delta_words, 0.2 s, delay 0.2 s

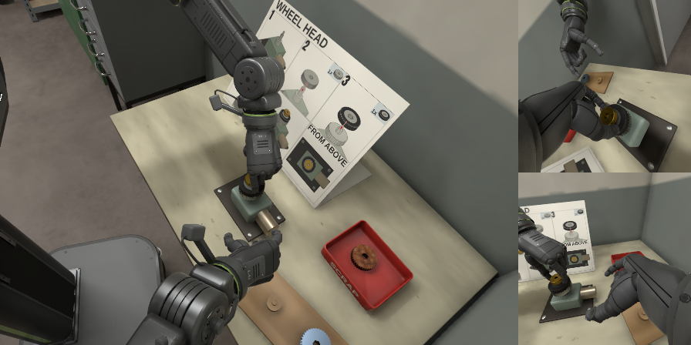R 35 514 224, -9 71 70, 99 0 13, 45, tips 12 -1 105, 13 79 105, 5 36 62, -9 34 55, -18 33 50. L 37 546 359, 0 100 3, -16 -3 99, 20, tips 15 -17 105, 13 -61 105, 6 -38 53, -8 -35 47, -18 -35 43. Base. Camera 1458, 7 82 57, 100 -9 0

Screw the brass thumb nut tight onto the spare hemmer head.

R near 1i500500500m500500500r500500499l500500500 L left 1 up 1 near 2 tipnear 2 ccw 25 open 1t500501500i500499500m500502507r500501506l500502504 B500500500
